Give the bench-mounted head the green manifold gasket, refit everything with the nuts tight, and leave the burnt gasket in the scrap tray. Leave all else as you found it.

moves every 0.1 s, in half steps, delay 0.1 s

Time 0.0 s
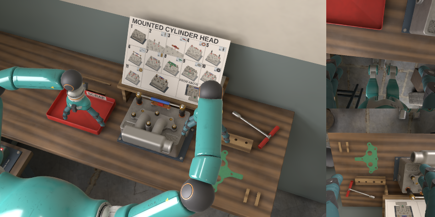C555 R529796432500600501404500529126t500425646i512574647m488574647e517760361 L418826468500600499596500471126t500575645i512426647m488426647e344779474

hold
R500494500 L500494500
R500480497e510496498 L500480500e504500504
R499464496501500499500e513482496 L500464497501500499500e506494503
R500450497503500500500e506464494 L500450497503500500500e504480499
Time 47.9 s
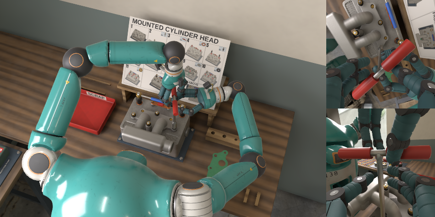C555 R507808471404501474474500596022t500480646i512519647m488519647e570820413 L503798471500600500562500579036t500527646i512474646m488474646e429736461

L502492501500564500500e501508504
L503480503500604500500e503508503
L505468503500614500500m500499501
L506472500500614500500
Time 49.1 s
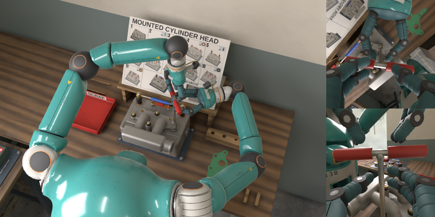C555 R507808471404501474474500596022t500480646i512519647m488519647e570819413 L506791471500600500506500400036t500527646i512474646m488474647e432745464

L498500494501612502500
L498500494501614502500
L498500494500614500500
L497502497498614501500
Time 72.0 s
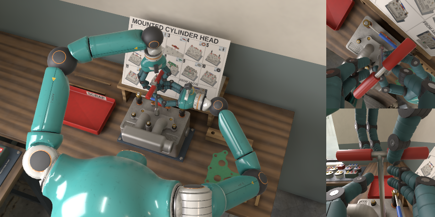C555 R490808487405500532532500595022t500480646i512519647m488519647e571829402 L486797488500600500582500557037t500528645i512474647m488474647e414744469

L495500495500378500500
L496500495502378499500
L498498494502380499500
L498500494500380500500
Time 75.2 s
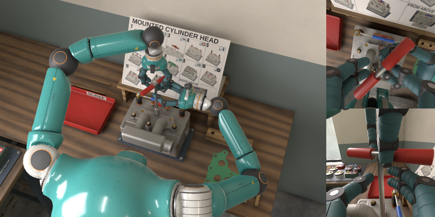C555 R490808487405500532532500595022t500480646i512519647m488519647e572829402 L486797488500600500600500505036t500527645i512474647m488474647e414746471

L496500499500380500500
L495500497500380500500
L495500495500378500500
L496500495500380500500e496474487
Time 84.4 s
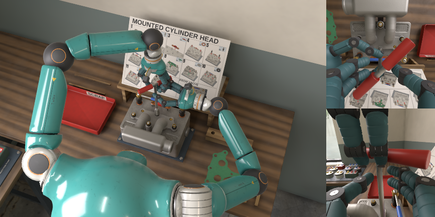C555 R490808487405500532532500595022t500480646i512519647m488519647e572829402 L486797486500600500402500522036t500527645i512474647m488474647e415732463

L496494501500568500500
L495480504500614500500
L495468505500622500500
L497468505500622500500
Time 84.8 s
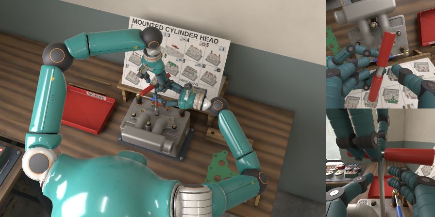C555 R490808487405500532532500595022t500480646i512519647m488519647e572829402 L485793486500600500437500578036t500527645i512474647m488474647e414735465

L497480505500620500500
L500490506500620500500
L500498506501620502500e505516509
L502500506501622502500
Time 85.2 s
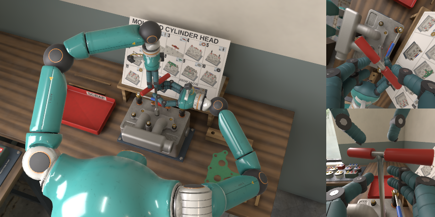C555 R490808487405500532532500595022t500480646i512519647m488519647e572829402 L485790488500600500521500598036t500527645i512474647m488474647e413739467

L504500505500622500500
L505500505500622500500
L505500503500622500500
L507500502500620500500
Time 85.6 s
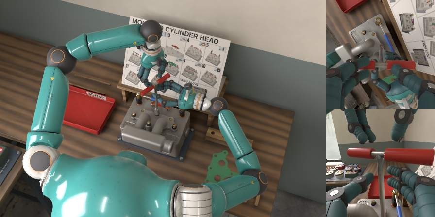C555 R490808487405500532532500595022t500480646i512519647m488519647e572829402 L486790489500600500590500544036t500527645i512474647m488474647e414744469

L506500500501620502500
L506502498501620502500e509510502
L506504498500614500500
L504526499500572500500
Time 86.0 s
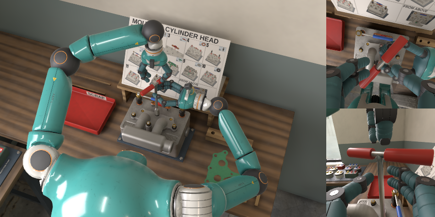C555 R490807487405500532532500595022t500480646i512519647m488519647e572829402 L487790488500600500591500460036t500527645i512474647m488474647e416747470

L501548502500520500500
L499536502500458500500
L494512502500412500500
L494500500500392500500
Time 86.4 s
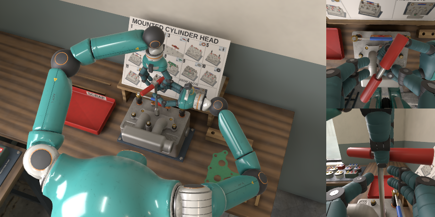C555 R490808487405500532532500595022t500480646i512519647m488519647e572829402 L487797489500600500598500479036t500527645i512474647m488474647e415749472

L494498500500390500500
L496500499499390498500
L495500497502388499500
L495500495500388500500e493476491
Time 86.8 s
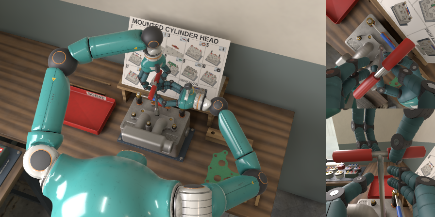C555 R490808487405500532532500595022t500480646i512519647m488519647e572829402 L486797488500600500582500558036t500527645i512474647m488474647e414746471

L496500495500390500500
L496500495500388500500
L499498496500390500500
L499498496500388500500
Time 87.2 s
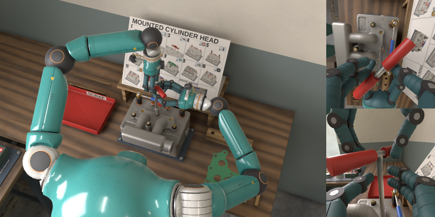C555 R490808487405500532532500595022t500480646i512519647m488519647e572829402 L485797487500600500513500599036t500527645i512474647m488474647e413742469

L500500494500388500500
L502500493500390500500
L503500495500390500500e506474484
L503500497500388500500
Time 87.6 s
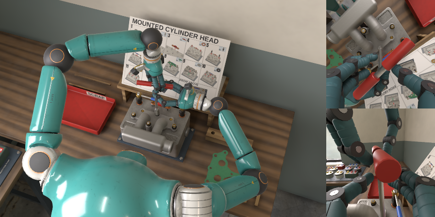C555 R490808487405500532532500595022t500480646i512519647m488519647e572829402 L485797486500600499436500577036t500527645i512474647m488474647e414737466

L505500496502396499500
L503500497500434500500
L500500500500476500500
L500500500
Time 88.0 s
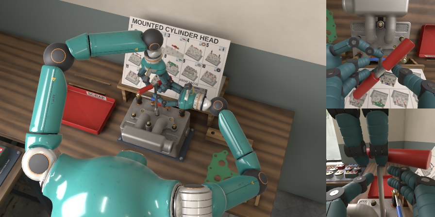C555 R490808487405500532532500595022t500480646i512519647m488519647e572829402 L486797486500600500407500536036t500527645i512474647m488474647e415734464

hold
L500498500500510500500
L498498501500548500500
L497494503500588500500
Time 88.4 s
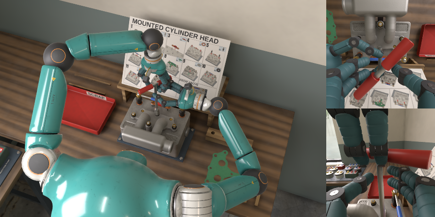C555 R490808487405500532532500595022t500480646i512519647m488519647e572829402 L486797486500600500413500550036t500527645i512474647m488474647e414735464

L495482505500608500500
L495468505500612500500
L497470505500614500500
L500478506500614500500
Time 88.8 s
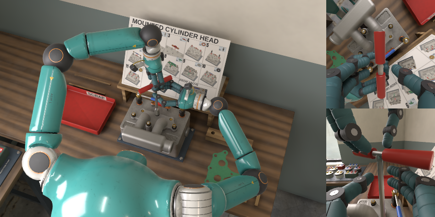C555 R490808487405500532532500595022t500480646i512519647m488519647e572829402 L485792487500600500478500597036t500527645i512474647m488474647e413738467

L502490506501612502500
L502498506501614502500
L502502506500614500500e504514507
L503500503500614500500
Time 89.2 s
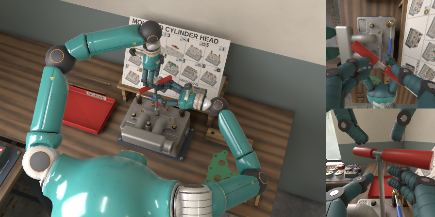C555 R490808487405500532532500595022t500480646i512519647m488519647e572829402 L485790488500600500566500575036t500527645i512474647m488474647e414742468

L505498503500612500500
L505502503501614502500
L507500502501614502500
L506500500500614500500
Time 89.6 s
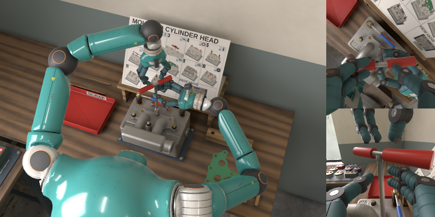C555 R490808487405500532532500595022t500480646i512519647m488519647e571829402 L486790489500600500599500511036t500527645i512474647m488474647e415746470

L506500498500614500500
L506500498500612500500
L505500496501614502500
L503504497501604502500
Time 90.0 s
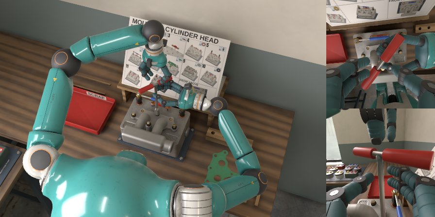C555 R490808487405500532532500595022t500480646i512519647m488519647e571829402 L488790488500600500575500433036t500527645i512474647m488474647e417749471

L496522495500566500500
L491540496
L491536498498504501500
L496518501
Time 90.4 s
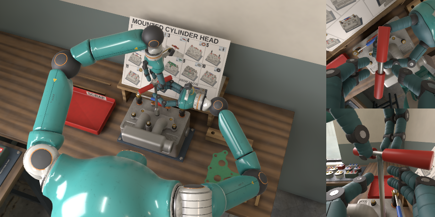C555 R489808487405500532532500595022t500480646i512519647m488519647e572829402 L486796488500600500552500415036t500527645i512474647m488474647e415753473

L500506500500500500500
hold
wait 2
Lt500495500i500505500m500505500
hold
